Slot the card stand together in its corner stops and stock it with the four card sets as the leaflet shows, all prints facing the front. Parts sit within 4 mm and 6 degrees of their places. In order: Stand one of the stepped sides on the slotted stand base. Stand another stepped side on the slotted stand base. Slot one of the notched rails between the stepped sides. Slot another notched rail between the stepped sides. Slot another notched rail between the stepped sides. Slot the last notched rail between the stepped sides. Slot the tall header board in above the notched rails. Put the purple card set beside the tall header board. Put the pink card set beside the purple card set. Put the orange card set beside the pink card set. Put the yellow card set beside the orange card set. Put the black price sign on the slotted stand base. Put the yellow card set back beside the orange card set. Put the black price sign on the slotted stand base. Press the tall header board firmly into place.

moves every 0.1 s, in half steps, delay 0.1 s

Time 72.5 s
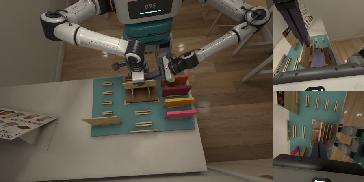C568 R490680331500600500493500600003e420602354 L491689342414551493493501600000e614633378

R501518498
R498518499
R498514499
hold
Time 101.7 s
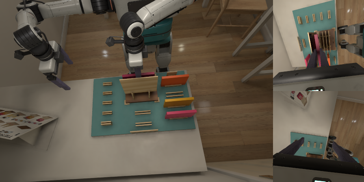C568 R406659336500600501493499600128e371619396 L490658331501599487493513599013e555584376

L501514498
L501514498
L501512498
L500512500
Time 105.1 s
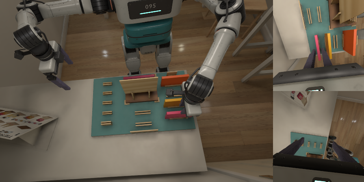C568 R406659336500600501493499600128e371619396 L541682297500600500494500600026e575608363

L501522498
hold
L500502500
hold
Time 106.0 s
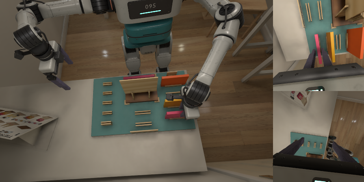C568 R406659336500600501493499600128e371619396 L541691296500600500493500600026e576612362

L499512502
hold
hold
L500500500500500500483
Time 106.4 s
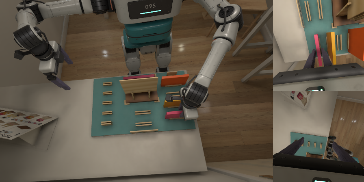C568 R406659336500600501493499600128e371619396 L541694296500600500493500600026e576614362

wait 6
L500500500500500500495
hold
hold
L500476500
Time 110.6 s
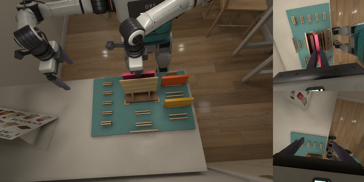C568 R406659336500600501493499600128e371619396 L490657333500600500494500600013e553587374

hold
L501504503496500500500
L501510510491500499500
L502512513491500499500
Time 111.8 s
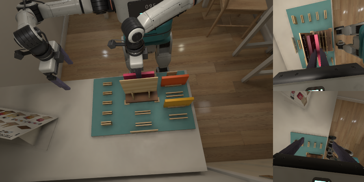C568 R406659336500600501493499600128e371619396 L490664335500600493493507600013e555585375

L500512500
L500512500
L500512500
L500512500
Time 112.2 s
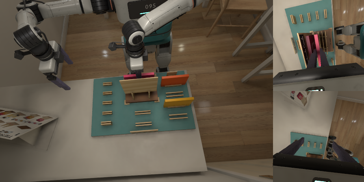C568 R406659336500600501493499600128e371619396 L490667335500600493494507600013e555586374

L500510500
L500506500
hold
hold
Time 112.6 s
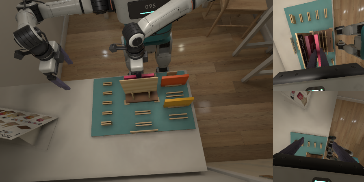C568 R406659336500600501493499600128e371619396 L490669335501600493494507600013e555587374

L500502500500500500510
L500502500500500500506
hold
hold
hold
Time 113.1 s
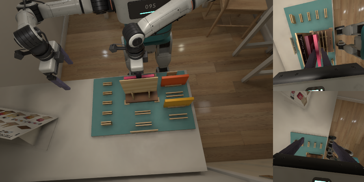C568 R406659336500600501493499600128e371619396 L490669335501600493494507600023e555587374

hold
L499488502
L501466503
L509450505
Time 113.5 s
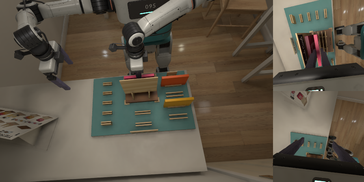C568 R406659336500600501493499600128e371619396 L490667335500600493494507600019e555586374

L523442509e518474520
L544456512503500499503e537474519
L570482515504500500500e564480514
L589506517504500500504e582488513
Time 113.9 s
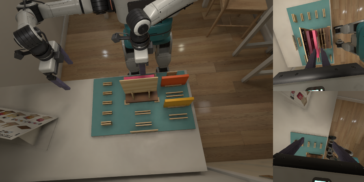C568 R406659336500600501493499600128e371619396 L497657338501600494494506600019e560581378

L597522520504500500500
L597532520505500499506
L598536518505500499500
L592546517504500500500
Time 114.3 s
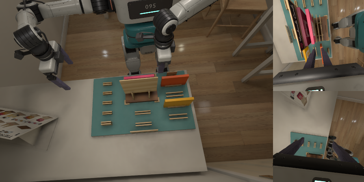C568 R406659336500600501493499600128e371619396 L518662342500600497494503600026e579580381

L585560517504500500500e568520514
L571572514e549522508
L551582509503500499500e533528496
L531578506503500499503
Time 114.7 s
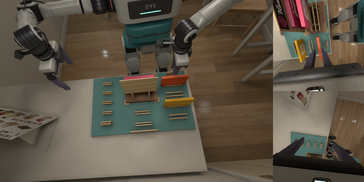C568 R406659336500600501493499600128e371619396 L535676345500600499494501600026e595585384

L515562502
L504540500
L500522500
hold
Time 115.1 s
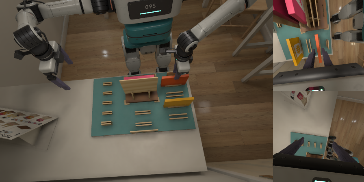C568 R406659336500600501493499600128e371619396 L538688346500600500494500600029e597590381

L500502500
hold
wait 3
L500510500
L500522500
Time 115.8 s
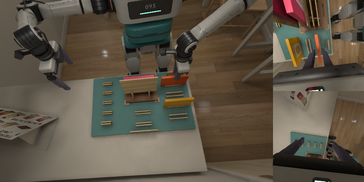C568 R406659336500600501493499600128e371619396 L538689346500600500494500600029e597591381

L500526500
L500522500
L500514500
hold
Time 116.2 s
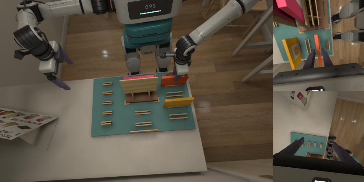C568 R406659336500600501493499600128e371619396 L538694346500600500494500600029e597593379

hold
L500498500500498500480
hold
hold
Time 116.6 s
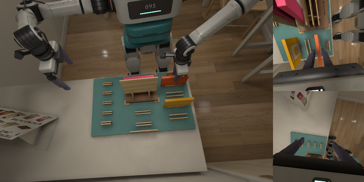C568 R406659336500600501493499600128e371619396 L538694346500600500493500600026e597593379

hold
hold
hold
L500478500500500500495
L500452500
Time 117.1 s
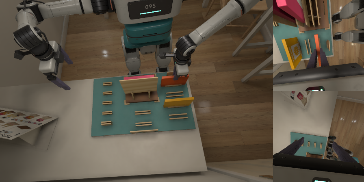C568 R406659336500600501493499600128e371619396 L538693346500600500493500600013e597593379

L497422501e503466527
L493404500
L479396500498500499500
L465400500
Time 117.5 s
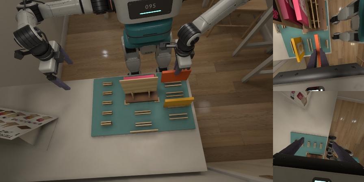C568 R406659336500600501493499600128e371619396 L537676346500600500493500600013e598587384

L446410501498500499500
L427426502e440466500
L409450500496500500500e423470492
L398470501e416480486
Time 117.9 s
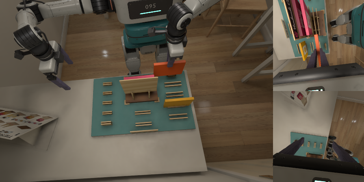C568 R406659336500600501493499600128e371619396 L524657346501600499493502600013e589579386

L392488499495500501500e411492483
L393500497495502501500e410500484
L399512494495502501500e411508483
L410522487e421516481
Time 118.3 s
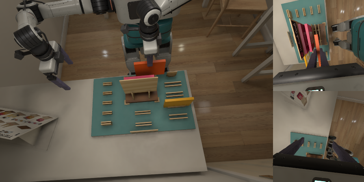C568 R406659336500600501493499600128e371619396 L500655345501600495494505600013e569577382

L441530482
L473532479497500501500
L494522483
L501508491
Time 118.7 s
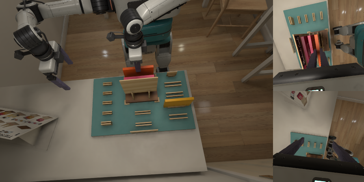C568 R406659336500600501493499600128e371619396 L489661342501600493494507600013e556581379

L500500496
L500500496
L501500498
hold
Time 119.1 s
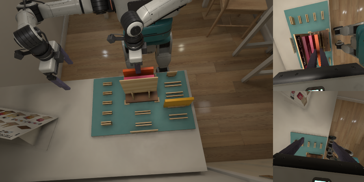C568 R406659336500600501493499600128e371619396 L490662341501600493494507600013e556582378

hold
hold
L500508500
L500516500
L502520501
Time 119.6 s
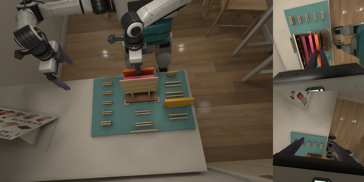C568 R406659336500600501493499600128e371619396 L490663341501600493494507600013e556582378

L502518501500498500500
L500516500
L500516500
L500514500
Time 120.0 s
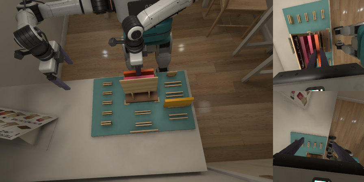C568 R406659336500600501493499600128e371619396 L490667341501600493493507599013e556583377

L500512500
L500512500
L500514500
L500514500
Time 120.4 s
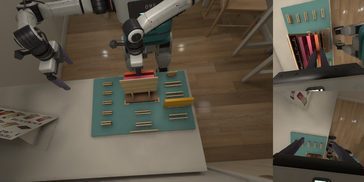C568 R406659336500600501493499600128e371619396 L490670341501600493493507599013e555584376

L500514500
L500512500
L500510500
hold
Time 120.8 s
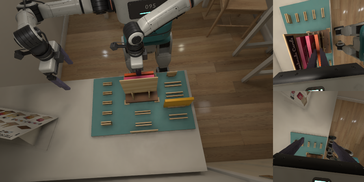C568 R406659336500600501493499600128e371619396 L490673341501600493493507599013e555585375

hold
L500502500500500500510
L500502500500500500506
hold
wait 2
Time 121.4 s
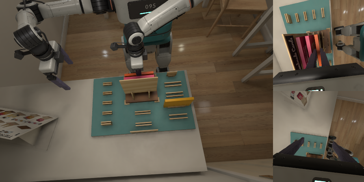C568 R406659336500600501493499600128e371619396 L490673341501600493493507599023e555585375

hold
hold
hold
hold
hold
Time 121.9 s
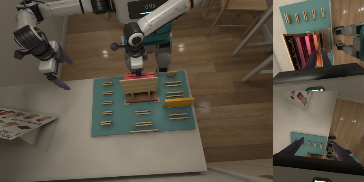C568 R406659336500600501493499600128e371619396 L490674341501600493493507599019e555585375

L500496500
L501476503
L501452503
L506426501e508474521
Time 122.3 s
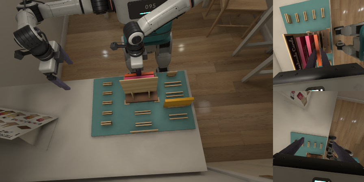C568 R406659336500600501493499600128e371619396 L490672341501600493493507599019e556584376

L514408499e514470524
L530408488502500501500e524476519
L548420477504500500503
L570446464
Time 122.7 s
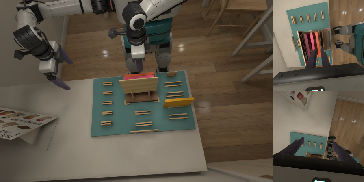C568 R406659336500600501493499600128e371619396 L493653340500600493493507599019e559579380

L583472453503502499505
L590500449504500500500
L590518446504500500500
L588534445504500498500
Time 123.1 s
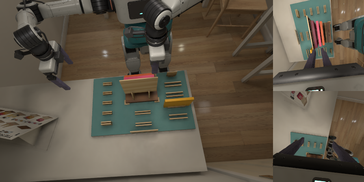C568 R406659336500600501493499600128e371619396 L510646331499600496493504600024e570580379

L583544449e538526487
L576558454503500499500e538528487
L568568459502500501503
L558582464
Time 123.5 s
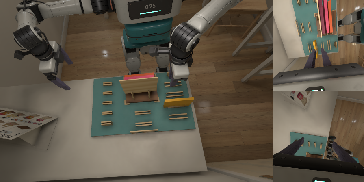C568 R406659336500600501493499600128e371619396 L528656320500600499493501600024e580587376

L547592472501500498500
L532596481
L519594488
L510576494500500500500e503528488
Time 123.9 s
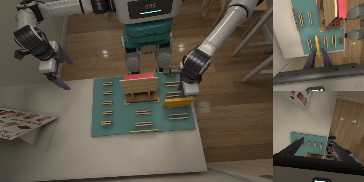C568 R406659336500600501493499600128e371619396 L539675314500600500493500600027e586596371

L504554498
L498530499
L500514500
hold
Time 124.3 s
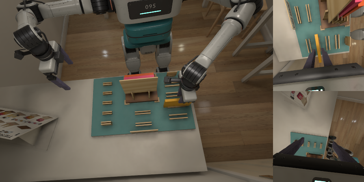C568 R406659336500600501493499600128e371619396 L540688313500600500493500600027e586601369

hold
hold
L498512499
L500524500
